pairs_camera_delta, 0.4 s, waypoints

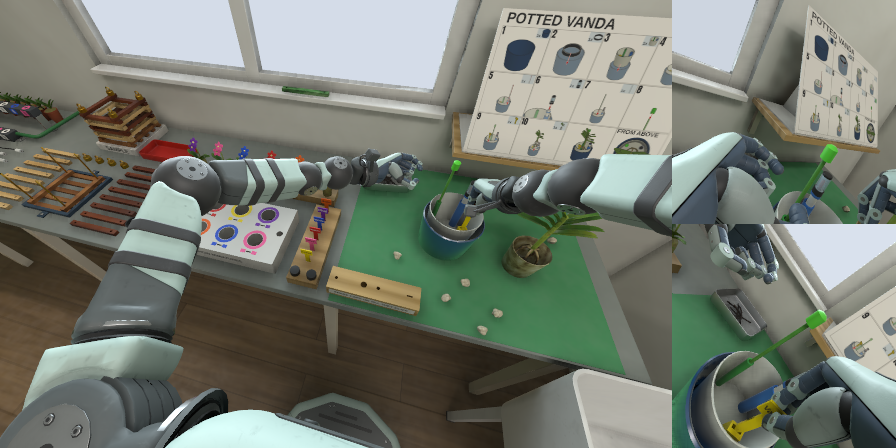R 308 -30 607, 3 56 83, 7 -83 55, 0, tips 13 33 104, 20 43 106, 5 44 105, -8 36 46. L 198 -110 624, 90 44 -2, -37 73 -58, 21, tips 14 -16 90, 14 -62 92, 5 -37 63, -8 -34 56. Base. Head 15 51. Camera 1445, 0 -62 -78

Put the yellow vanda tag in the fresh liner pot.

R: position x=+0 y=+8 z=+11 thumb thumb_x=+2 thumb_y=+14 thumb_z=-6 index index_x=-2 index_y=-8 index_z=-3 middle middle_x=+0 middle_y=-6 middle_z=-3 ring ring_x=+0 ring_y=+0 ring_z=+0 | L: position x=+0 y=+0 z=+0 thumb thumb_x=+0 thumb_y=+1 thumb_z=+0 index index_x=+1 index_y=+0 index_z=+0 middle middle_x=+0 middle_y=+0 middle_z=+0 ring ring_x=+0 ring_y=+0 ring_z=+0 | base forward=+0 left=+0 turn_left=+0.0
